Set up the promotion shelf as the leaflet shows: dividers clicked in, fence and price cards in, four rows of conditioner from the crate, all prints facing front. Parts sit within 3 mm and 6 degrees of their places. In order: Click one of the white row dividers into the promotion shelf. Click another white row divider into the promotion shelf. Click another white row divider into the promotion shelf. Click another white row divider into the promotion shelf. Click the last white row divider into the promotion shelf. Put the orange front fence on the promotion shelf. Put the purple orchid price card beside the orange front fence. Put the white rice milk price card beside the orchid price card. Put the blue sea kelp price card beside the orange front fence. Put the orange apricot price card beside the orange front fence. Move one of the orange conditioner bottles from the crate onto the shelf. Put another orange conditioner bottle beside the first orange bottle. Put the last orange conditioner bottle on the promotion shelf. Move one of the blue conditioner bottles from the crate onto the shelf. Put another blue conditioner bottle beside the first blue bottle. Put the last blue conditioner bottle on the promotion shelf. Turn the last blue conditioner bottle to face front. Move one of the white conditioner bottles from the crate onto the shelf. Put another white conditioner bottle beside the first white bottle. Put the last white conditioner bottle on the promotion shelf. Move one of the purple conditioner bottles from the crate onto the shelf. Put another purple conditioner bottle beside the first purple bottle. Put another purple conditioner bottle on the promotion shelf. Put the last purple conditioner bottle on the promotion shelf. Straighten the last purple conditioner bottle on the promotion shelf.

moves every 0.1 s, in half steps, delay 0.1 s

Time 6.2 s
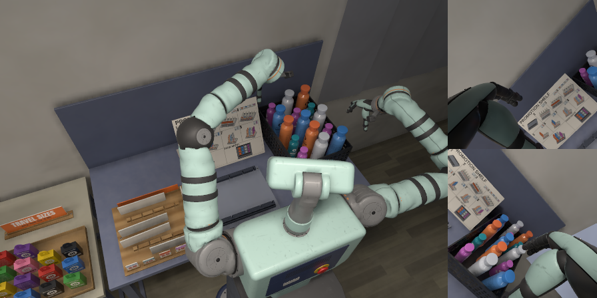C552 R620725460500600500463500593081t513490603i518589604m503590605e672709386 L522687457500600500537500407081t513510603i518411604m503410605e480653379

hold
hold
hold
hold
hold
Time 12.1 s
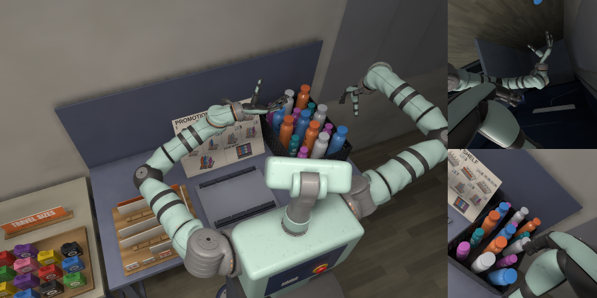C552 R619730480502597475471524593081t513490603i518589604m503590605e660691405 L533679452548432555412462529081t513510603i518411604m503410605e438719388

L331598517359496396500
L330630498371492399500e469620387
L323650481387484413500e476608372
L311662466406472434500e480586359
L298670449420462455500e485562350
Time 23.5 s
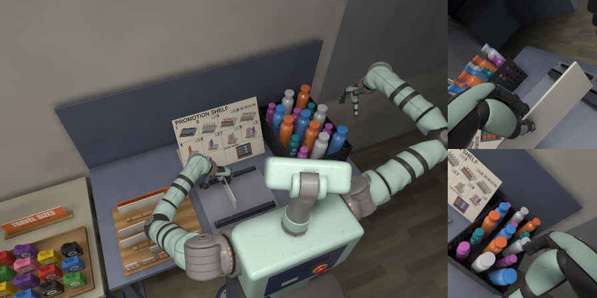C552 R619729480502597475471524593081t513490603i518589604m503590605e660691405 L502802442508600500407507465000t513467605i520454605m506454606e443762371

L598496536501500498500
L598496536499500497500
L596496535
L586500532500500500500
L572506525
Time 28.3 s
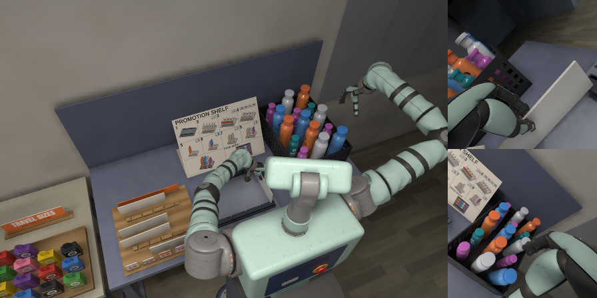C552 R619729480502597475471524593081t513490603i518589604m503590605e660691405 L541821458506600497406505467000t513466605i520454605m506454606e483752395

L507500498e510496503
L507502498502498501500e508496502
L502502494504500501500
L497500491508502502500
L495500490508502502500
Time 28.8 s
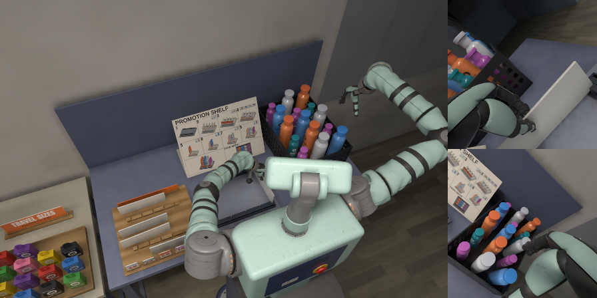C552 R619729480502597475471524593081t513490603i518589604m503590605e660691405 L543822458505600500406504466000t513467605i520454605m506455606e482751396

L495498490506500502500
hold
L499496496
hold
hold
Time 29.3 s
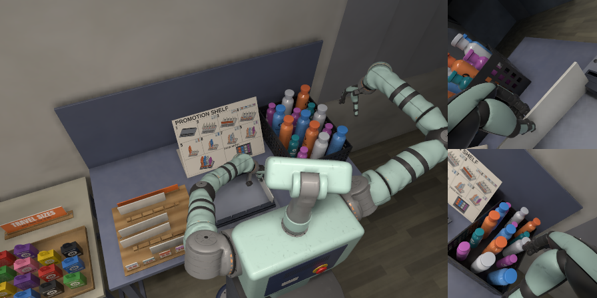C552 R619729480502597475471524593081t513490603i518589604m503590605e660691405 L542822457503600503406504466000t513467605i520454605m506455606e479751395

L499504497t501487495
L499510497t502482492i498507497m499508496
L497512495t502480491i498508497
L497514495t502481492m499509496
L499514496
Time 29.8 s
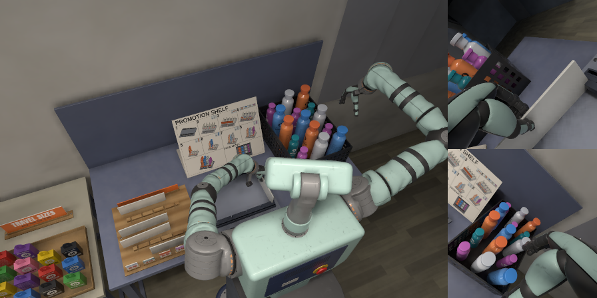C552 R619729480502597475471524593081t513490603i518589604m503590605e660691405 L542823457504600504406505466000t513466604i520454605m505455605e480752395

L499510496
L499502496
L499494496
L499490496
L499486496
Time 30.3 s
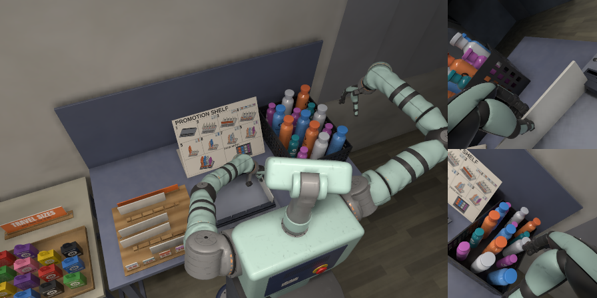C552 R619730480502597475471524593081t513490603i518589604m503590605e660691405 L542823457503600503406504466000t512466604i520454605m505454606e480752395

L499486496
hold
hold
Lt502482492i498509496m499510494
Lt501486495i499507498m500508496
Lt500495498i500502499m500503498
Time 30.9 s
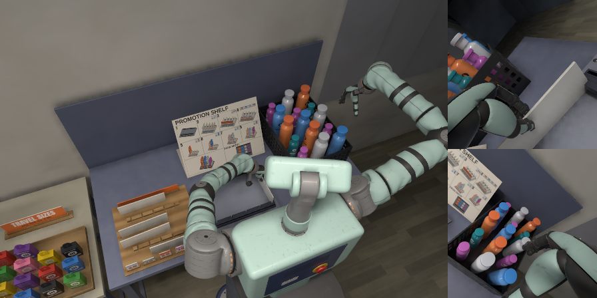C552 R619729480502597475471524593081t513490603i518589604m503590605e660691405 L542823457503600503406504466000t513466605i520454605m504454606e479751395

Lt500501500i500499500m501499500
Lt500501500i500498500m500498500
Lt500501500i500497500m500497500
Lt500501500i500497500m500497500
Lt500506500i500495500m499494500
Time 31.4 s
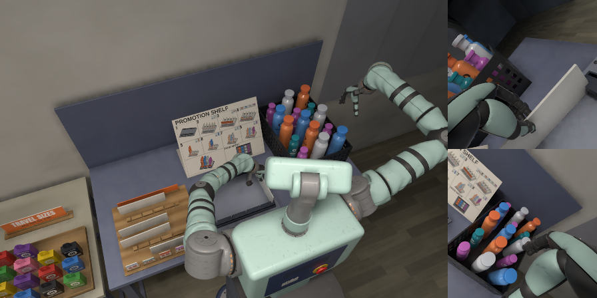C552 R619729480502597475471524593081t513490603i518589604m503590605e660691405 L542822457503600503406504466004t512468605i520452605m505452606e478751395

Lm500496500
Li500498500m500497499
hold
hold
hold
L499494497
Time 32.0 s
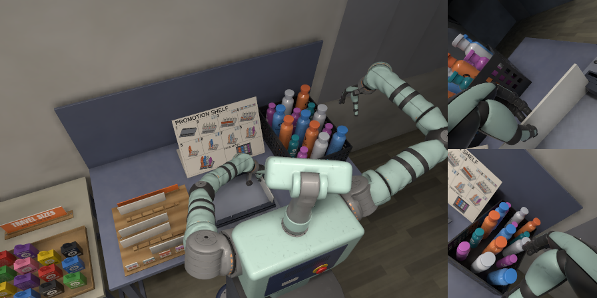C552 R619729480502597475471524593081t513490603i518589604m503590605e660691405 L542822457503600503406504466014t512474605i520448605m505447605e478751395

L499486497m500501500
L497476497
L489464490500496500500
L475458479500488500500
L453470464500478500500
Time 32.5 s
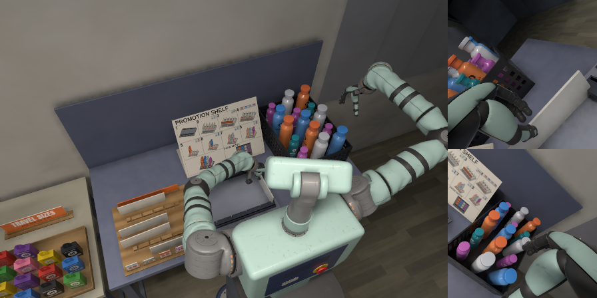C552 R619729480502597475471524593081t513490603i518589604m503590605e660691405 L541817457503600504406504465014t512474605i520448605m505448605e474748396

L433484447500470500500
L417494431499462497500
L408498422497456497500
L406496421499454497500
L403496422501454498500
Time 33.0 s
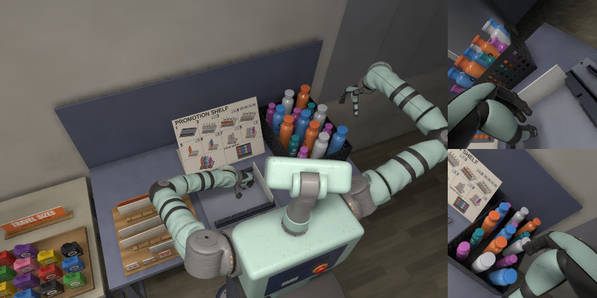C552 R619729480502597475471524593081t513490603i518589604m503590605e660691405 L520813440502600505425505434014t512474605i520448605m505448605e447739389

L403498424501454498500
L403498424500452500500
L402498426500452500500
L402500426500454500500
L401500424500454500500
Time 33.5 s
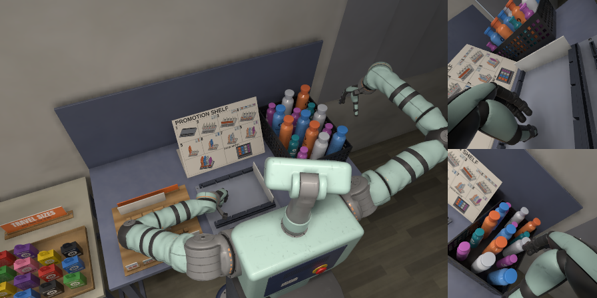C552 R619729480502597475471524593081t513490603i518589604m503590605e660691405 L493812420502600506461507408014t512474605i520448605m505448605e425750358

L401500424500452500500e466488390
L401500424500452500500e472478397
L403500424500452500500e478472398
L403500424499452502500e485464405
L404498427499454502500e490456415
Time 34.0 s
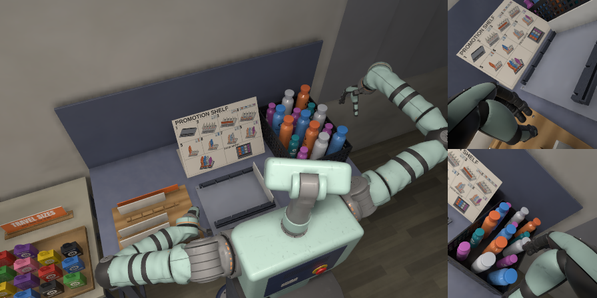C552 R619729480502597475471524593081t513490603i518589604m503590605e660691405 L466812399500600507505507400014t512474605i520448605m505448605e416746328

L416500435499460502500e493458430
L431500446499468502500
L453498464499478502500
L473498479500486500500
L489498490
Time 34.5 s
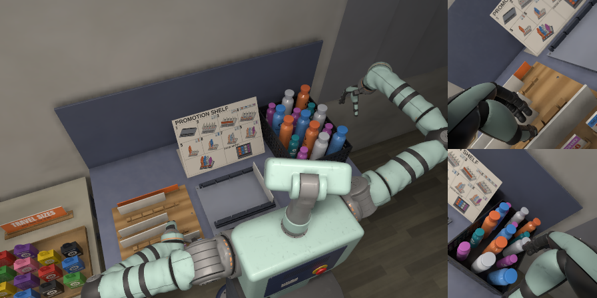C552 R619729480502597475471524593081t513490603i518589604m503590605e660691405 L448812385498600506534507406014t512474605i520448605m505448605e414735311

L497498497
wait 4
L500498500
hold
hold
L501506498
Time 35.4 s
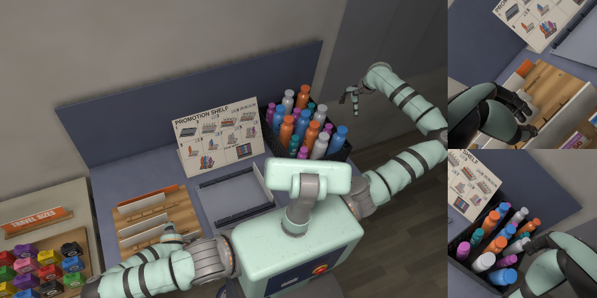C552 R619729480502597475471524593081t513490603i518589604m503590605e660691405 L447812385498600506536507407014t512474605i520448605m505448605e414734310

L501514498
L501524498
L501532498
L501532498
L501528498
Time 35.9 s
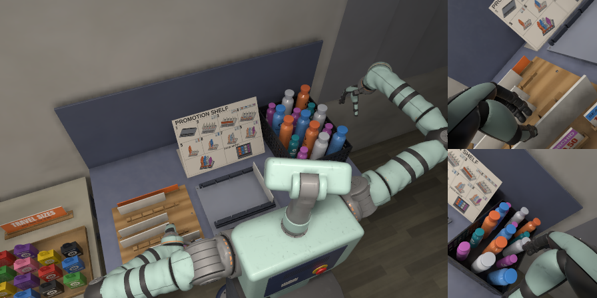C552 R619729480502597475471524593081t513490603i518589604m503590605e660691405 L447817385498600506536507407014t512474605i520448605m505448605e415739310

L499522497
L501514498
hold
hold
hold
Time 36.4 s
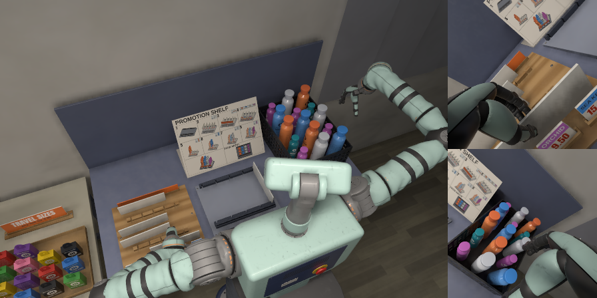C552 R619729480502597475471524593081t513490603i518589604m503590605e660691405 L447824385498600506536507407014t512474605i520448605m505448605e417743310

Lt501493499i500505500m500505500
hold
Li500506500m500505500
Lt500496500i500506500m500505500
Lt500497500i500506500m500505500
Lt499500500i500503500m500501500
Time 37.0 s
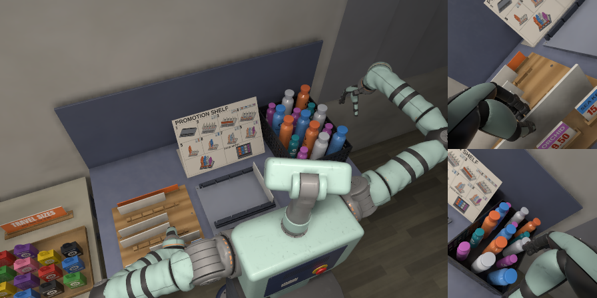C552 R619729480502597475471524593081t513490603i518589604m503590605e660691405 L447824385498600506536507407002t513468605i520454606m505454606e417743310

Lt500495498i499502498m500501498
Lt501491497i499503498m500502498
L499494497
L499484497t501490497i499504498m500504499
L501468498t501491497i499505498m499505498e491476503
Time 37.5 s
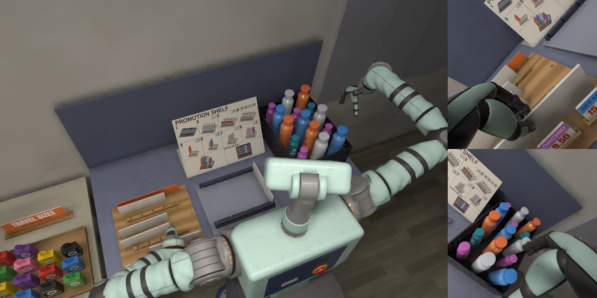C552 R619729480502597475471524593081t513490603i518589604m503590605e660691405 L447823385498600506536507407000t513467604i520455606m506454605e417743310

L501448498t501492497e488462505
L500434500e487454500
L500428500e489450496
L504436501500502500500e491456501
L512452508500508500500e493470508
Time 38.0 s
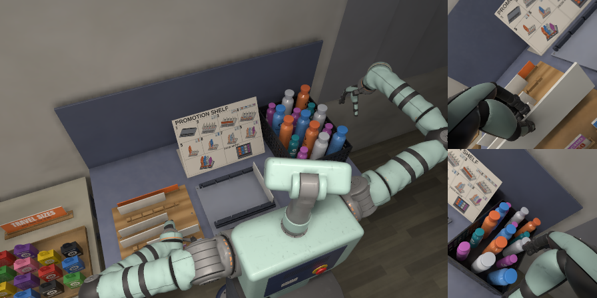C552 R619729480502597475471524593081t513490603i518589604m503590605e660691405 L447807385498600506536507407000t513467604i521455605m505455605e414732310

L527470521502516501500e496496520
L545484536502526501500
L562494549501534498500
L573496559501542498500
L580496566501546498500
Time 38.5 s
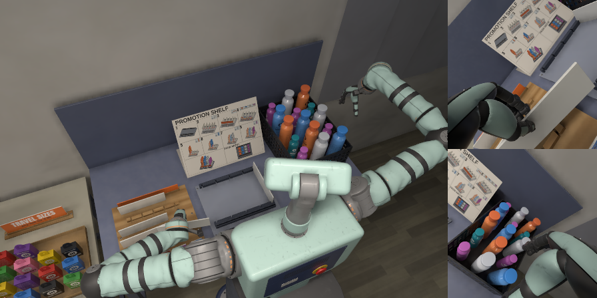C552 R619729480502597475471524593081t513490603i518589604m503590605e660691405 L459802395499600507513507401000t513467604i521455605m505455605e413733317

L583496567501546498500
L584496565499548497500e513520597
L582496564499548496500e516508600
L582496566501546496500e522504600
L582496566501546498500
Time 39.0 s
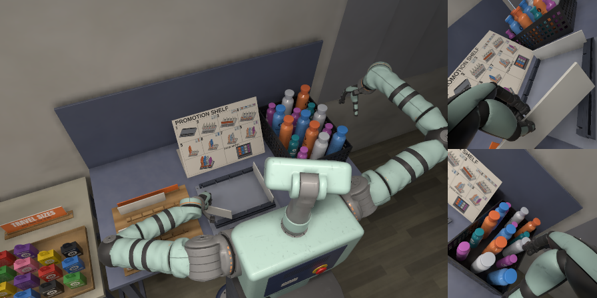C552 R619729480502597475471524593081t513490603i518589604m503590605e660691405 L480802412504600506473507404000t513467604i521455605m505455605e416742342

L582496566499548497500
L582496566499548497500
L582496566501546498500
L582496564499546497500
L582496566499546497500
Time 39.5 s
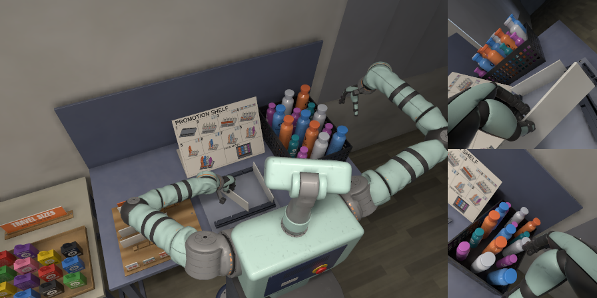C552 R619729480502597475471524593081t513490603i518589604m503590605e660691405 L506803433507600502430506429000t513467604i521455605m505455605e428737372

L579494568501546498500
L574496564501542498500
L564502554499536497500
L548512539499528497500
L529524522497516497500
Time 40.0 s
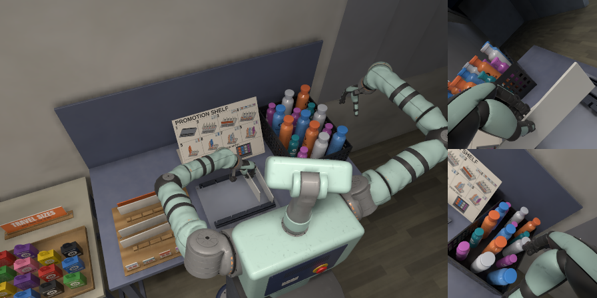C552 R619729480502597475471524593081t513490603i518589604m503590605e660691405 L526803450508600497408507462000t513467604i521455605m505455605e451736393

L512532508497508497500
L502534501497502497500
L499526497
L499516497498500499500
L499506497
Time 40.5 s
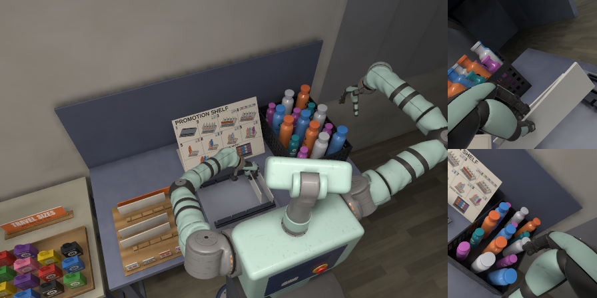C552 R619729480502597475471524593081t513490603i518589604m503590605e660691405 L529812452511599493406508467000t513467604i521455605m505455605e462745394

L499500497
hold
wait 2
Lt502491497i498506498
hold
L497496495
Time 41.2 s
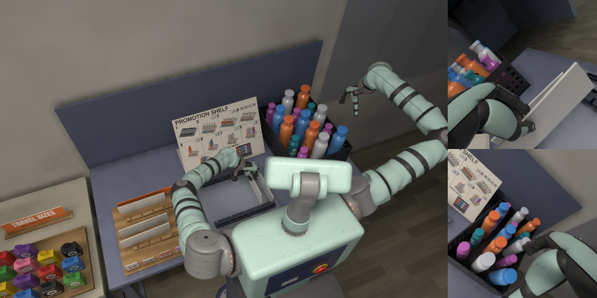C552 R619729480502597475471524593081t513490603i518589604m503590605e660691405 L529813452511599492406508467000t513467604i521455605m505455605e463746394

hold
hold
hold
L501502498504496501500
L503508497508494502500
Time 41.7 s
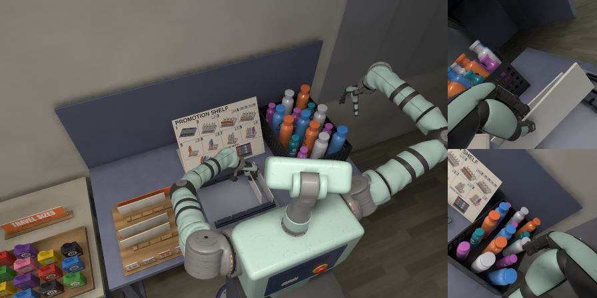C552 R619729480502597475471524593081t513490603i518589604m503590605e660691405 L529813452511599493406508467000t513467604i520455606m505455605e463746394

L501510496
L499508497
L497504497
L497500497500498500500
L495498496
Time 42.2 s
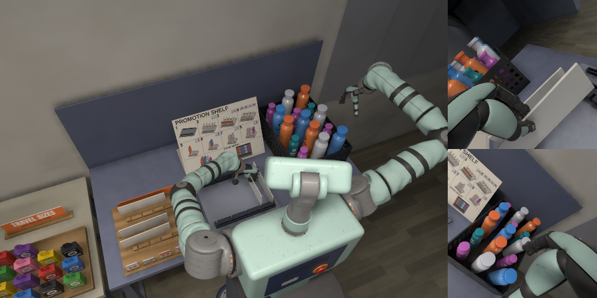C552 R619729480502597475471524593081t513490603i518589604m503590605e660691405 L529816452510599496407508465000t513467604i520455606m505455605e462748393

L495496496
L495498496
L496500494
L497502497
L501506498498502499500
